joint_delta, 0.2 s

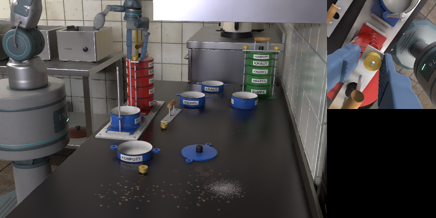R joints 1 12 113 -1 59 -103, 465 -13 239, -7 -1 -100, -98 -20 7, 33. Torso joints 19. Base. Camera 770 -1426 505, -12 94 -32, 99 13 0

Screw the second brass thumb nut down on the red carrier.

R498501498479494243467 B500500500
